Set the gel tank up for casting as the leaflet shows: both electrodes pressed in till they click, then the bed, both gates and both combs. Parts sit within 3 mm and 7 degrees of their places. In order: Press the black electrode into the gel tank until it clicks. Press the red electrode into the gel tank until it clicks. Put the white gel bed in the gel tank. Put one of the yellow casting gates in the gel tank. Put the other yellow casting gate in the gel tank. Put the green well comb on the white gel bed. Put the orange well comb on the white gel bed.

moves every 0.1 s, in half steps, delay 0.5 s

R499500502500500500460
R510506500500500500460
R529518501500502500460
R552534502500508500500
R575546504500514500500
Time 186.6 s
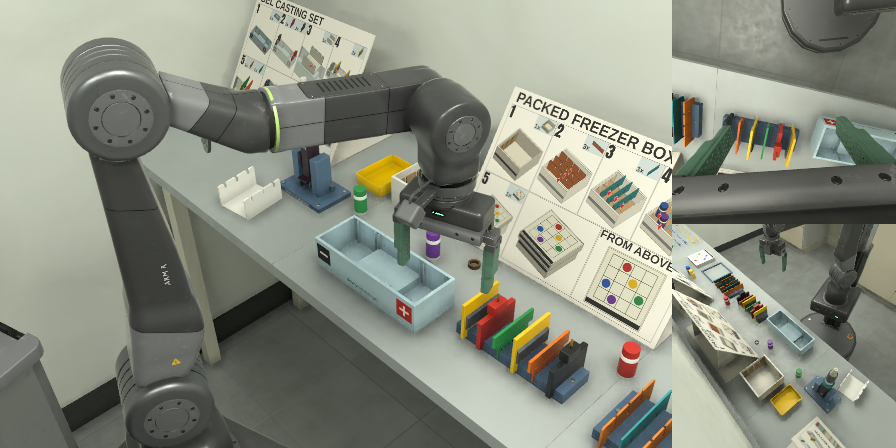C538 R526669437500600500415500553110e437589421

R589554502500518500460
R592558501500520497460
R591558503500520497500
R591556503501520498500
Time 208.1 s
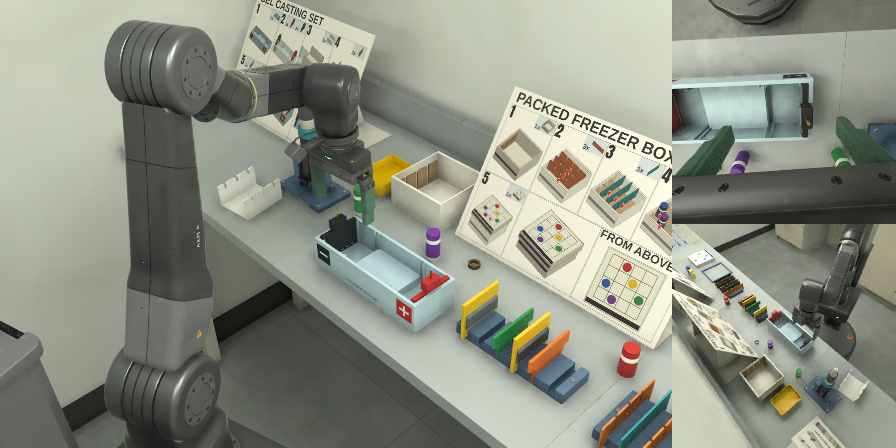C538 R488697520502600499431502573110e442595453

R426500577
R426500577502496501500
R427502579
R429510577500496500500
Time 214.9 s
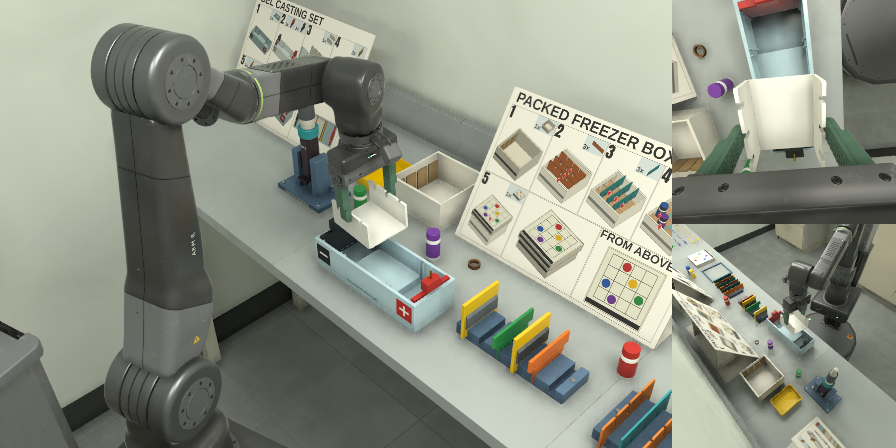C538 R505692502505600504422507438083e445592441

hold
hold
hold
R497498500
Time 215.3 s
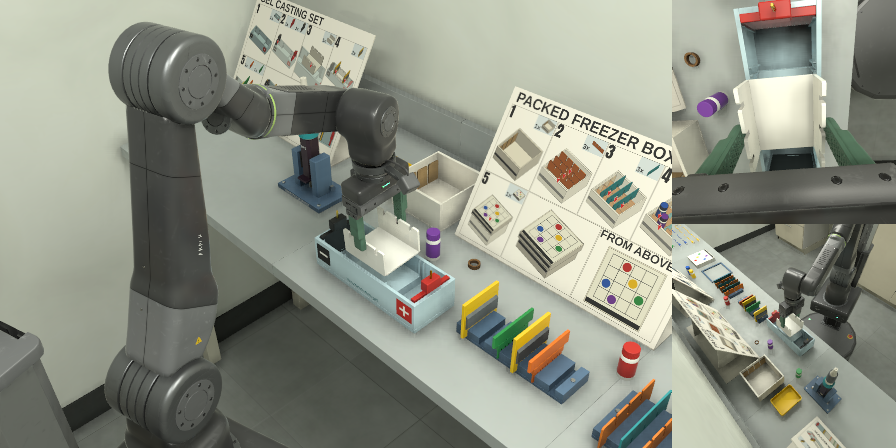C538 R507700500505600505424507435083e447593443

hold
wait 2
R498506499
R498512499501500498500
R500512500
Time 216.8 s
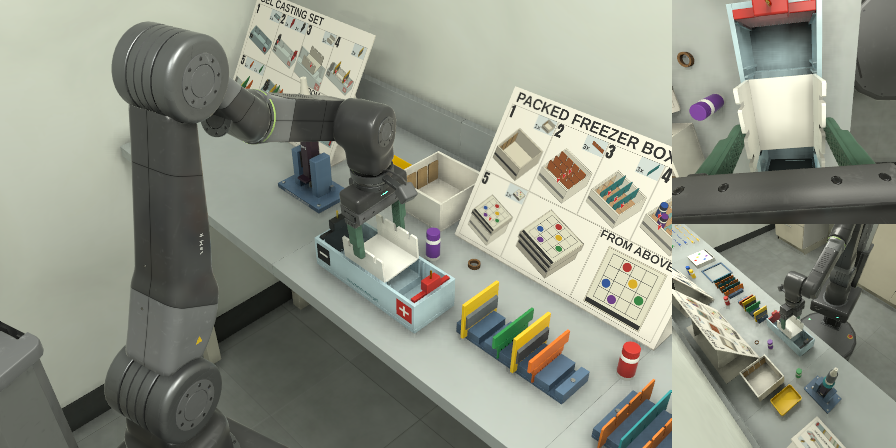C538 R507704500505600504424507435083e448594445

hold
hold
R498500499501500498517
hold
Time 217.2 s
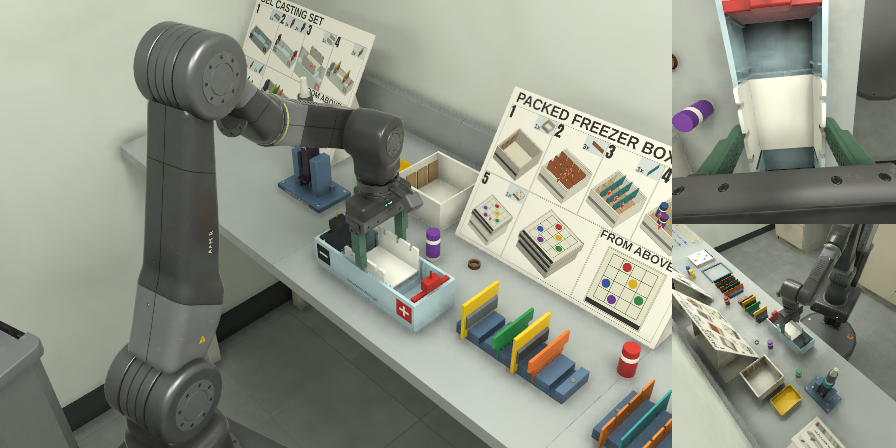C538 R507711500501600500424501435083e452596451

hold
hold
hold
hold
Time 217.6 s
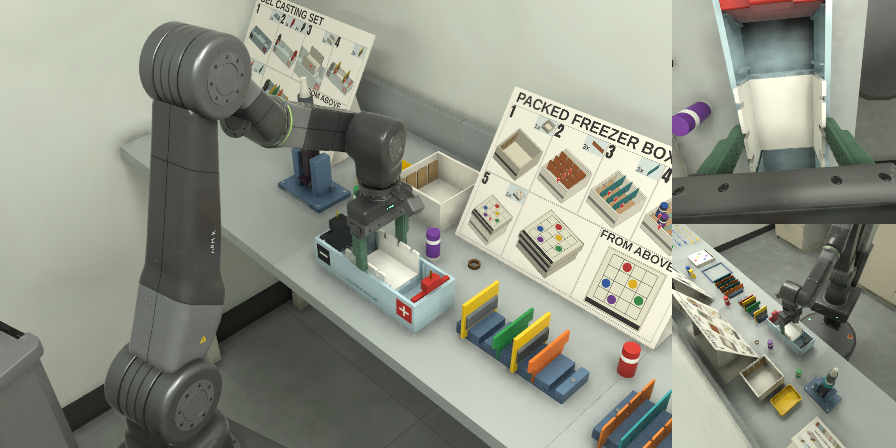C538 R507712500501600500424501435083e453597451

R500478497500500500460
R502458497500504500460
R507448493500516500460
R512450489500528500500
R517458483500534500460
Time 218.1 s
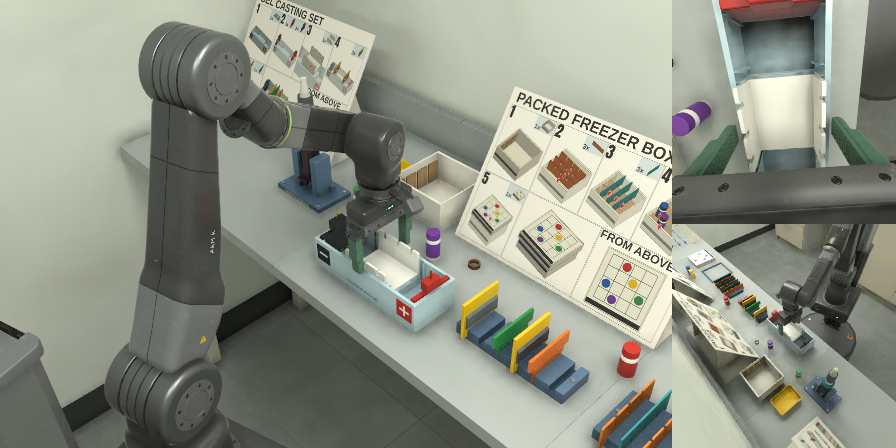C538 R507712500501600501424501435100e453597451

R522468479499536502464
R529478476499536502500
R532486476500536500500
R531494473500536500500
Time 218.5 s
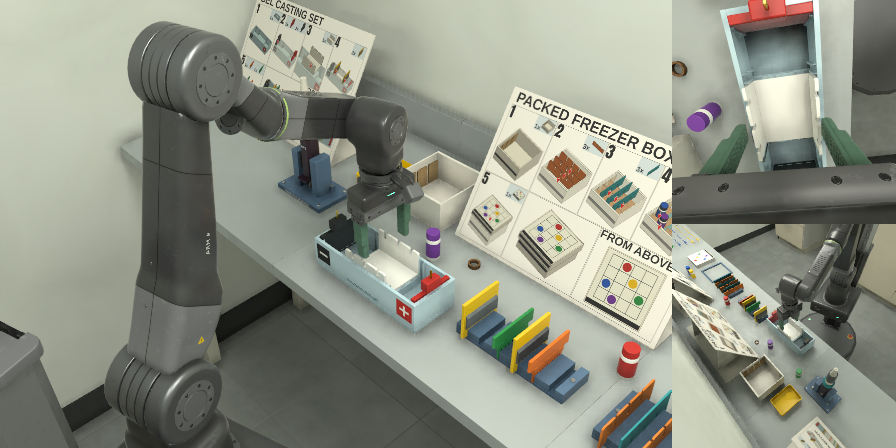C538 R509702499501600501417501444061e450594446

R531496473498536499500
R533498474498536499500
R533498474500536500500
R532500471500536500500
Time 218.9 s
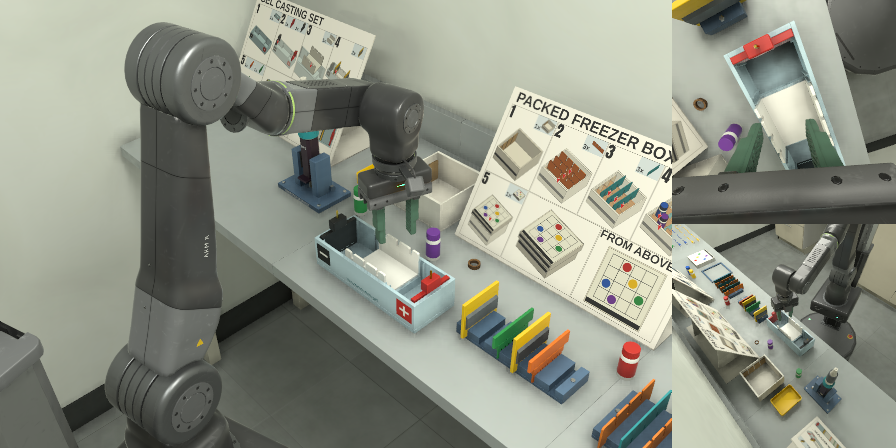C538 R515697494500600500405500469025e451594444

R532500471500536500500
R531498473500536500500
R531498473500536500500
R531498473500536500500
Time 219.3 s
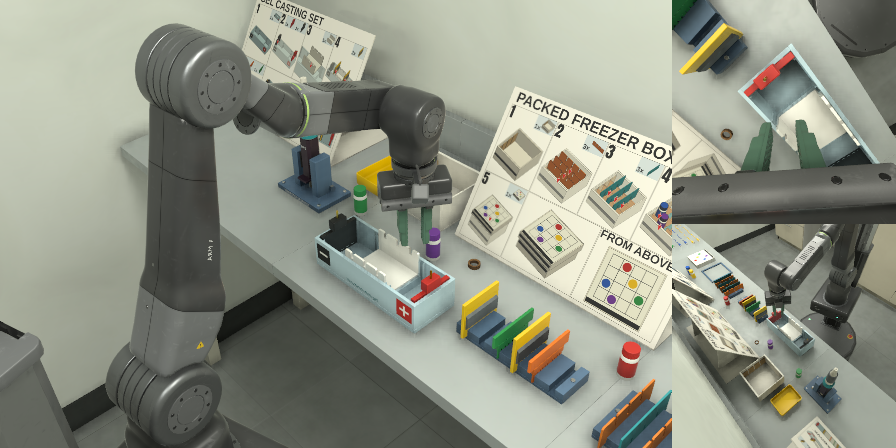C538 R523697489500600500400500497025e454595443

R533500474498536499500
R533500474498536499500
R531500473501536498500
R531498473501536498500
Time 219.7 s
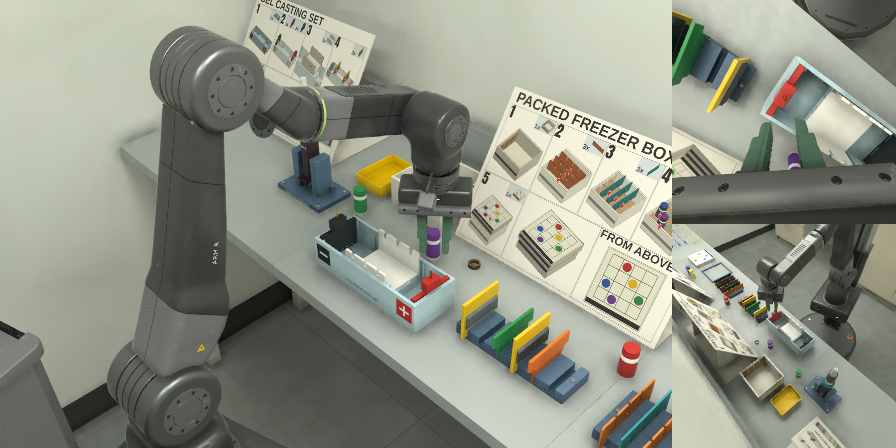C538 R530697483500600500403500524025e458596443

R531502473500536500500
R530514475500536500500
R525524478500534500500
R518530485500524500500
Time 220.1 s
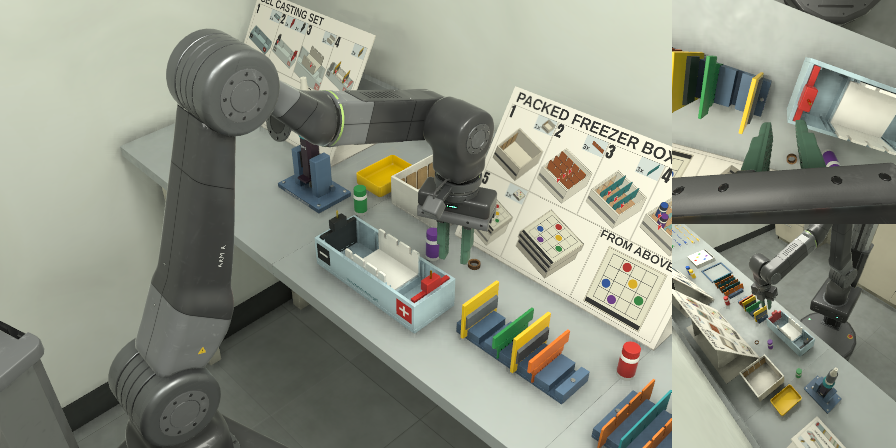C538 R538697477500600500414500550025e462597442

R509532491500514500500
R501520496
R498506499
hold
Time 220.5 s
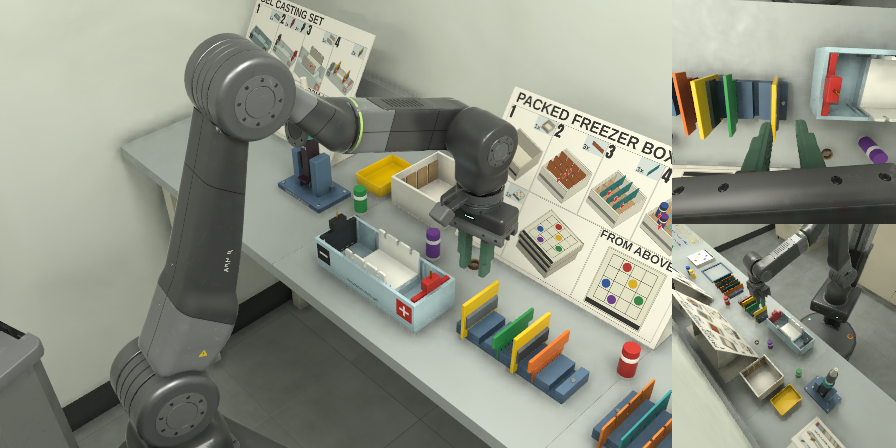C538 R544700471500600500430500572025e468599442

hold
R498510499500500497500
R498522499
R497530500
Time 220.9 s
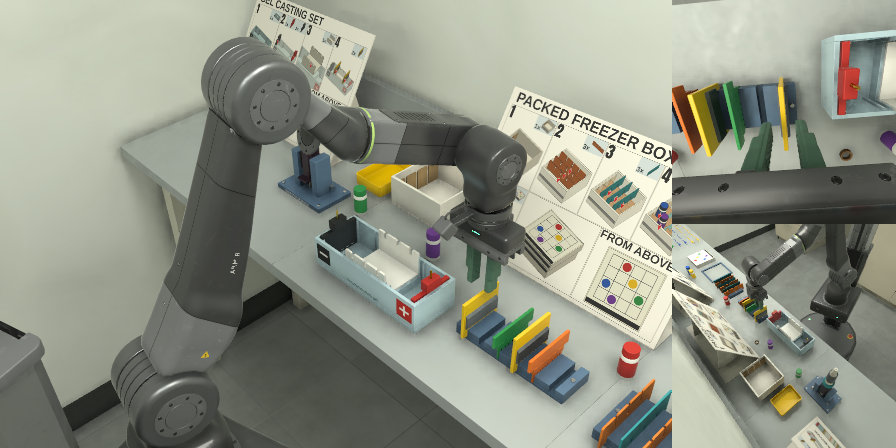C538 R546705470499600500435500576025e470600443

R498532499
R498526499
R497518498
R497508498
R498502499
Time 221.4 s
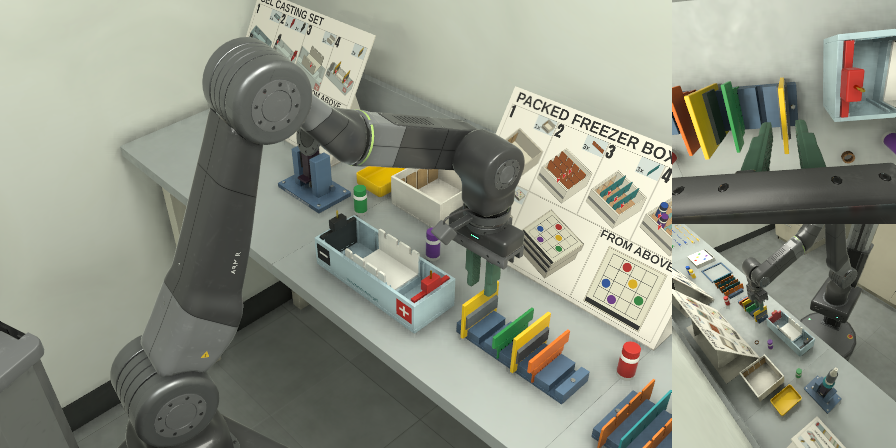C538 R546708470500600500435500576025e472601444

hold
R497498500500500500476
hold
hold
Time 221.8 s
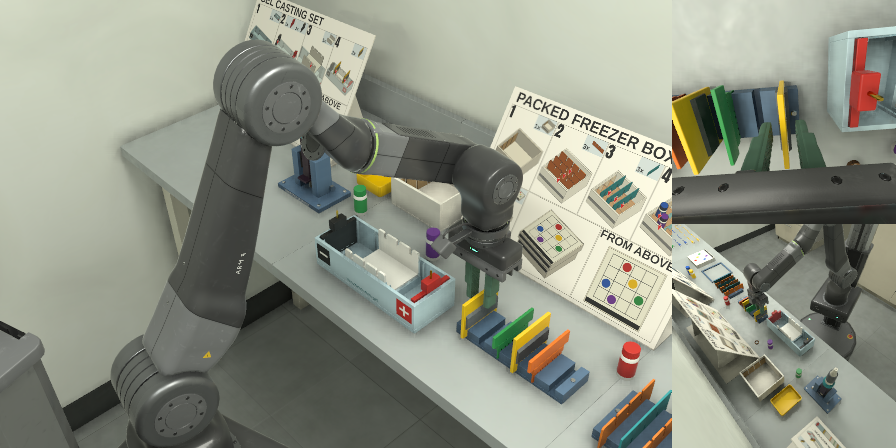C538 R546714470500600500435501576025e474602445

hold
hold
R498498499
hold
hold
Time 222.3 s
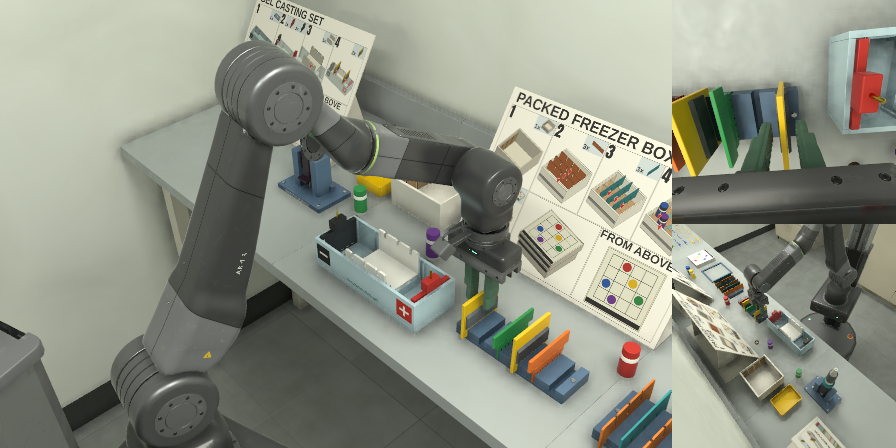C538 R546714470500600500435500576025e474602445

hold
hold
R497478500
R497452500
R489424505
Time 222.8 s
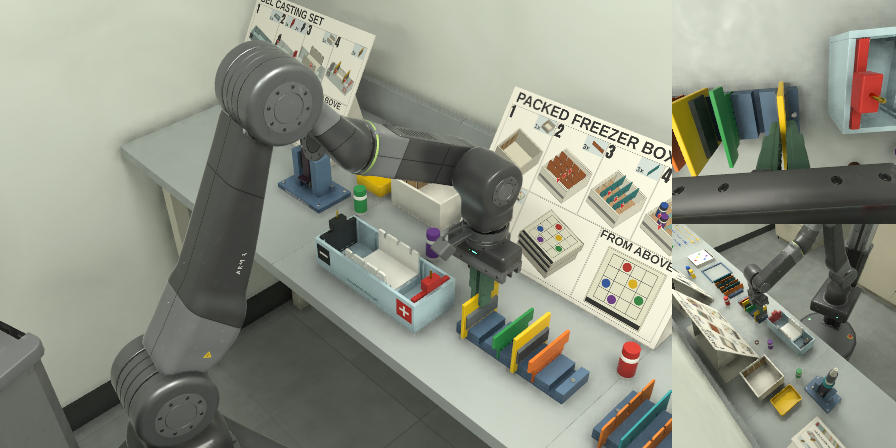C538 R546714470500600500435500576005e474602445

R482406512501500498500
R466404525
R451414539501500498500
R436434553501500498500
R423454561501500498500
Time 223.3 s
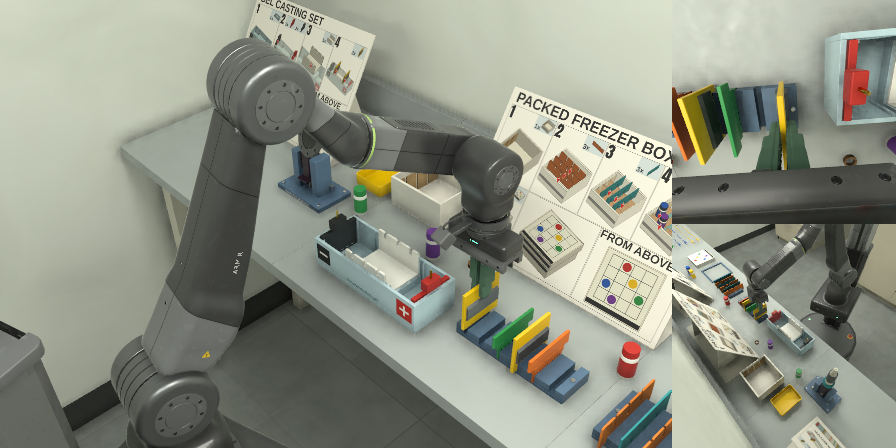C538 R545704471500600500435500576005e469600443

R417474566501500498500
R414488569503500500500
R413496571503500500500
R413500571503500500500
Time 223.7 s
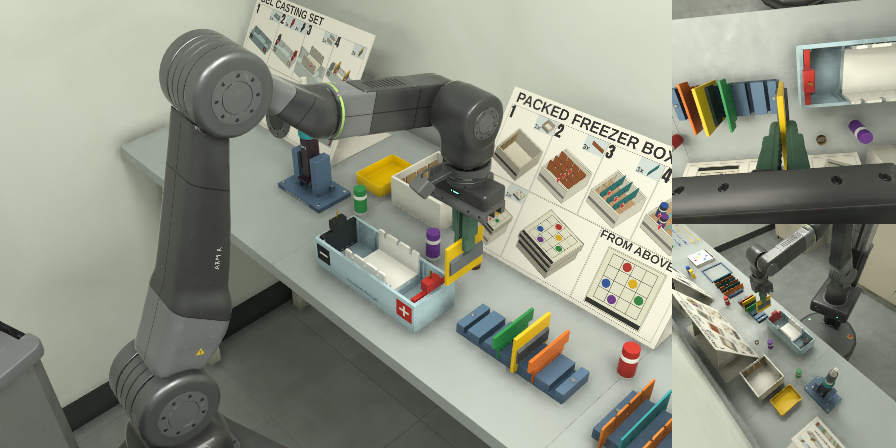C538 R535686479502600501435501576005e457594439

R414502569504500498500
R420510566
R436532553
R456556535
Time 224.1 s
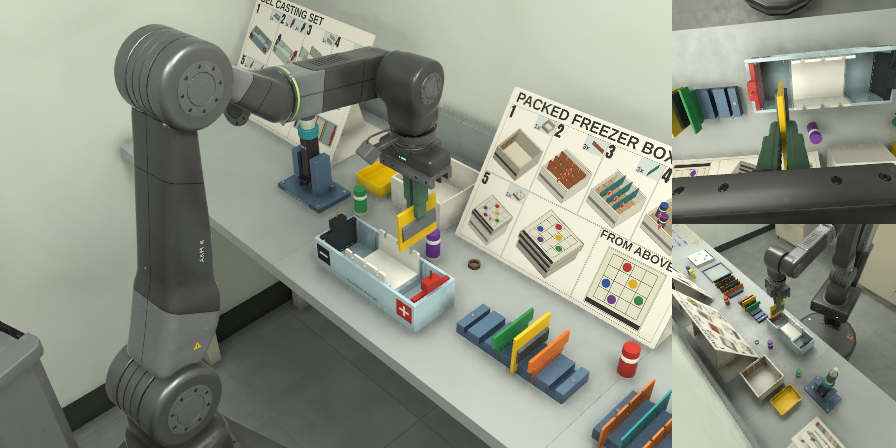C538 R517683494504600501435501576005e447592439

R478558517
R493546503
R500524497
R501506498501500498500
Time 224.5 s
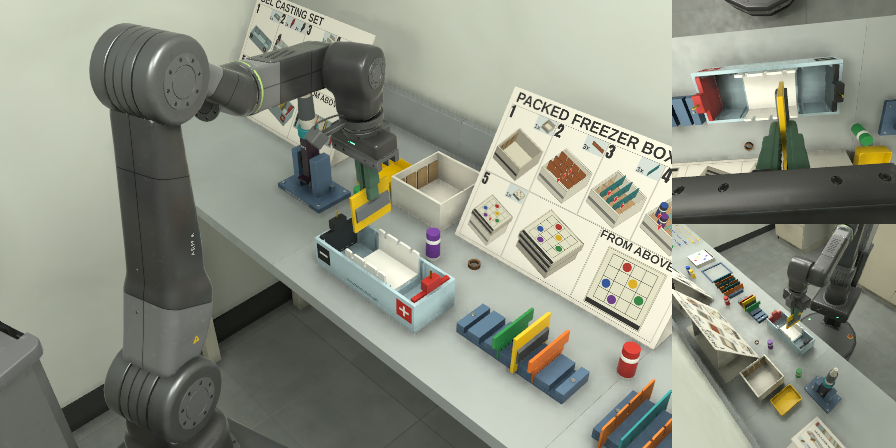C538 R500686508505600503435501576005e442592441

hold
R498498499
R498500499
R498504499
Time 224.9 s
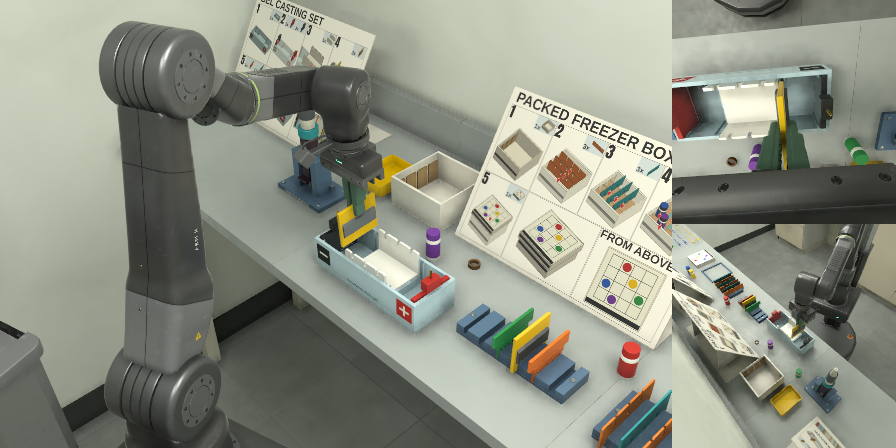C538 R497696511505600503435501576005e444593446

R500510500
R500510500
R500510497
R496508495
R496506495
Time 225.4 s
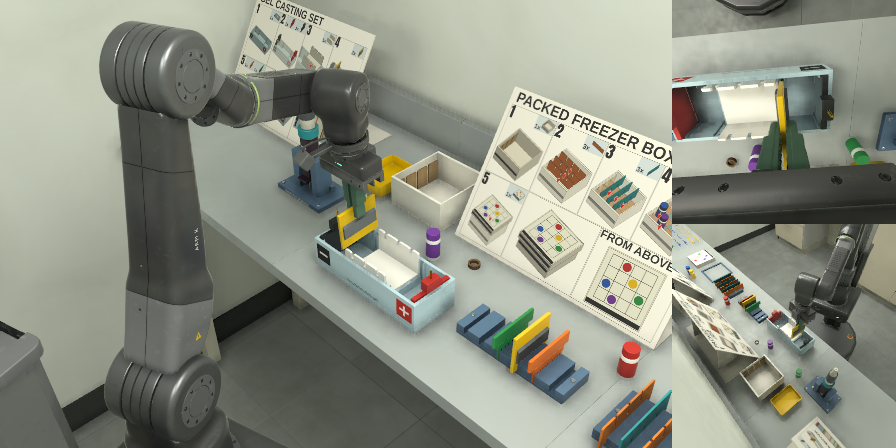C538 R497696511505600503435501576005e443593446

R498506499498502503500
R502512501495502507500
R503528502495500507500
R502540501497500505500
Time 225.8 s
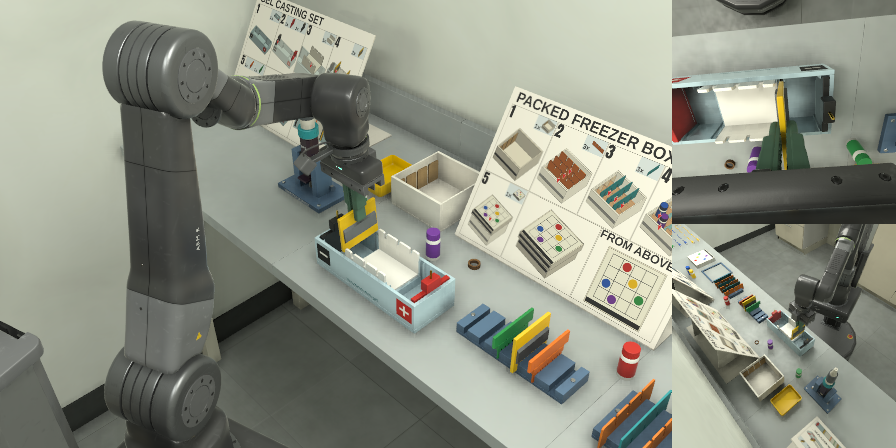C538 R497699511505600503435501576005e444594447

R500546500
R500544500
R498530499
R498514499
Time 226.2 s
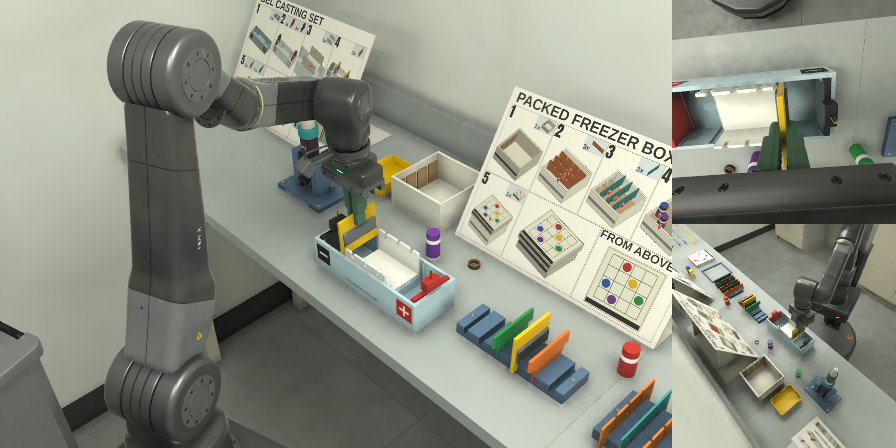C538 R498701511502600501436501577005e446595450

R498504499
hold
hold
R498500499500500500515
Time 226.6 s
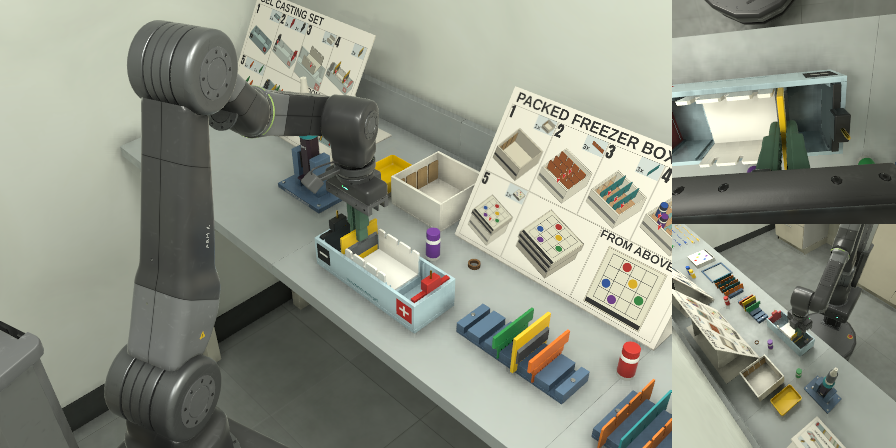C538 R498711511501600500436501577005e449597455

R498500499500500500513
hold
hold
hold
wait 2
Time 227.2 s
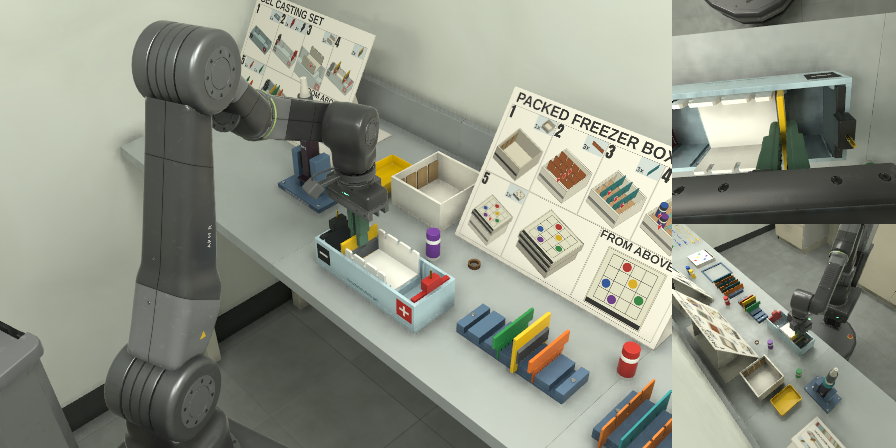C538 R498712511501600499436501576005e449597456

hold
hold
R501478498
R503454495500500500506
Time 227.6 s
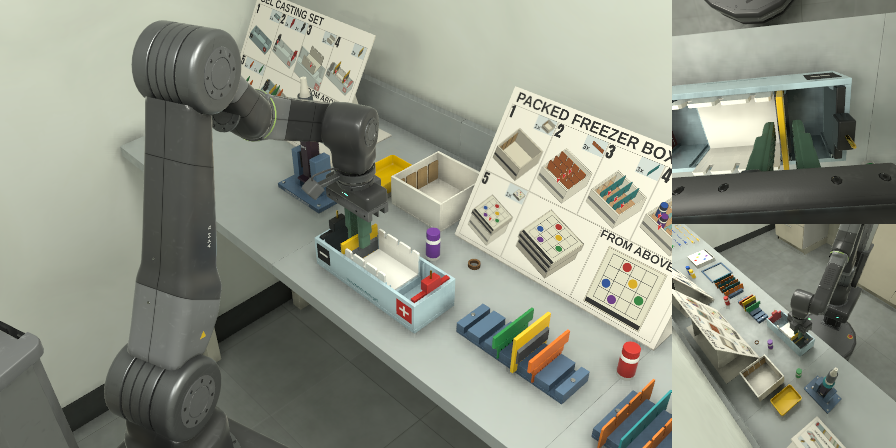C538 R498712511501600499436501577018e449597456

R515434482
R533428467
R554450448
R570478432
R579494426500500500500
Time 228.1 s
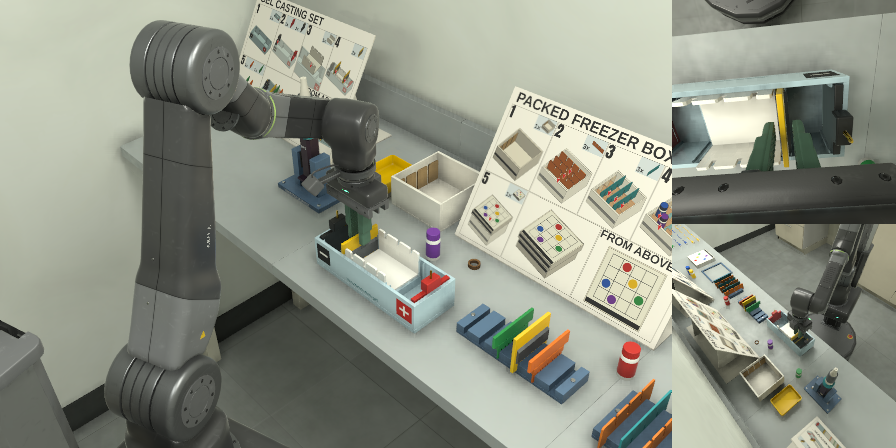C538 R498708511501600499436501577018e448596453

R580498424
R580500424
R579500426500500500500
R579500426
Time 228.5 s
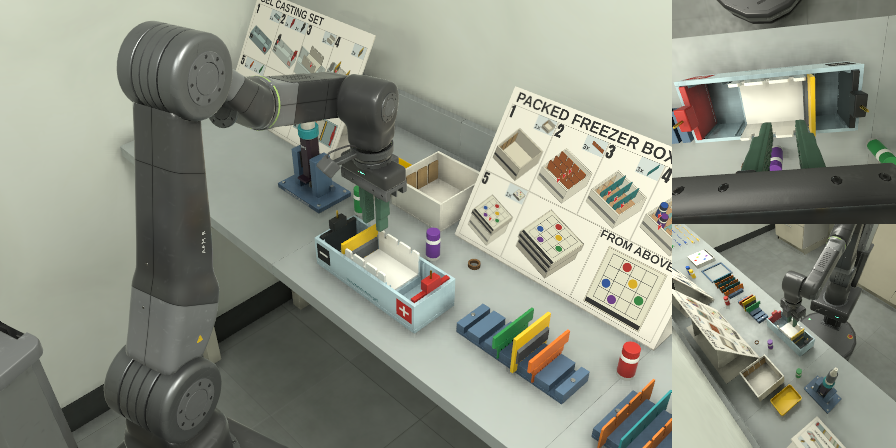C538 R509697500500600500436500577024e449594446

R577500425
R577500425
R579500426
R580498424
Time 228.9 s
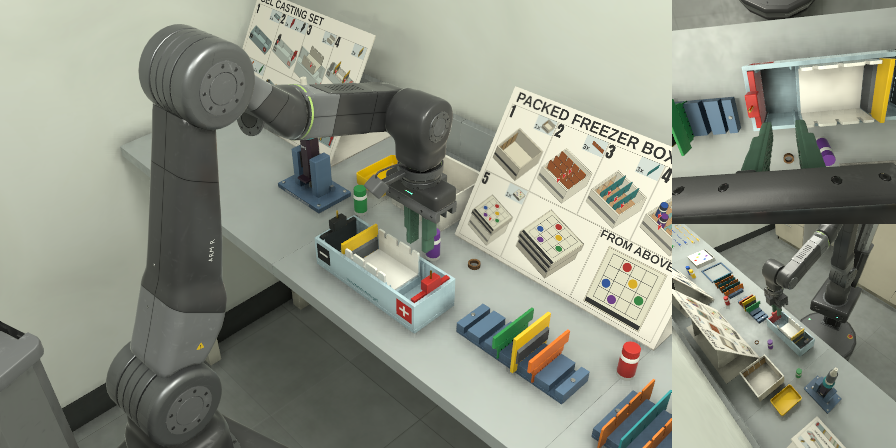C538 R527697484500600500435500576024e457595442

R576502427
R569512434
R559522444
R537532465
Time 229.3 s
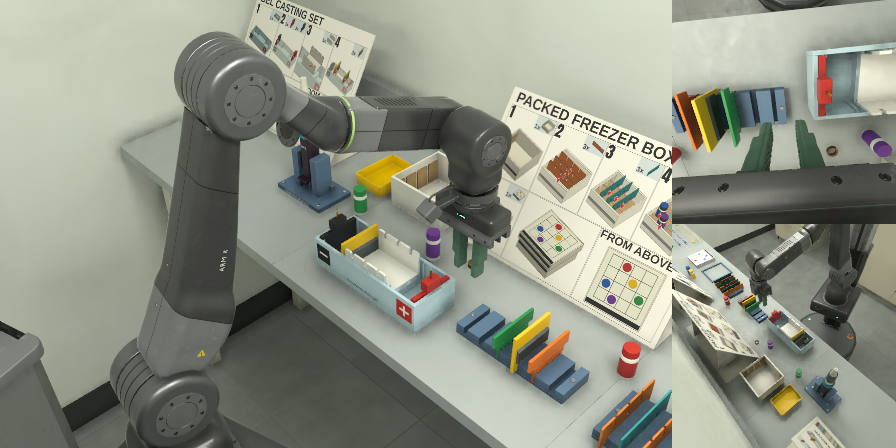C538 R545697468500600501435499576024e467598440

R513534485
R500522497
hold
hold
